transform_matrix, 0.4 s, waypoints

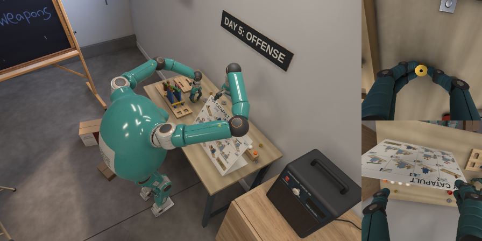R 453 -239 339, 0 0 -100, 0 100 0, 126, tips 0 -75 146, 12 74 147, -12 74 147. L 587 145 16, -1 0 -100, 99 -11 -1, 17, tips 0 18 145, 12 -16 146, -12 -16 146. Base. Camera -309 -760 1204, 42 51 -75, 77 -64 -1
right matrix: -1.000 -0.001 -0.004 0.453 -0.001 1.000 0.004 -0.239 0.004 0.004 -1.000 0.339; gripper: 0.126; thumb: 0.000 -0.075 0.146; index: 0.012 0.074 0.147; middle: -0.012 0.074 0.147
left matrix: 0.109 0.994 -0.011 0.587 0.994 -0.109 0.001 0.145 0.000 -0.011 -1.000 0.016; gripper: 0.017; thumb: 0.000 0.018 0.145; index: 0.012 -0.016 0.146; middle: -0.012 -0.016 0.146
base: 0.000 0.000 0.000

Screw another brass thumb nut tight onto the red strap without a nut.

right matrix: -1.000 -0.001 -0.003 0.453 -0.001 1.000 0.004 -0.239 0.003 0.004 -1.000 0.339
left matrix: 0.100 0.995 -0.011 0.586 0.995 -0.100 0.001 0.146 0.000 -0.011 -1.000 0.029; gripper: 0.002; thumb: 0.000 0.009 0.141; index: 0.012 -0.009 0.143; middle: -0.012 -0.008 0.144
